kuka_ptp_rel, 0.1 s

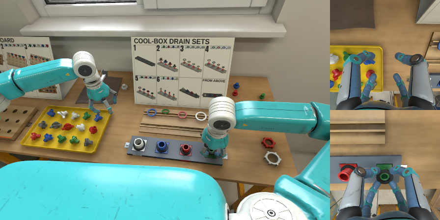R joints 68 70 -66 139 -98 87 43, 321 -243 48, 2 -1 -100, -76 -65 -1, 32, tips 0 -23 123, 22 0 123, 0 22 123, -23 0 123. L joints 83 52 -71 99 -89 88 15, 482 187 85, 0 0 -100, 66 -75 0, 61, tips 0 37 123, 37 0 123, 0 -38 123, -37 0 123. Torso joints 330. Base. Camera 33 -142 630, 62 11 -78, 8 -99 -8

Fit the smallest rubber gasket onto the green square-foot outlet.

R: PTP_REL {A1 -0.38, A2 -0.19, A3 -0.28, A4 0.04, A5 -0.64, A6 -0.15, A7 0.14}
R: GRIP(17.3)
L: GRIP(61.7)
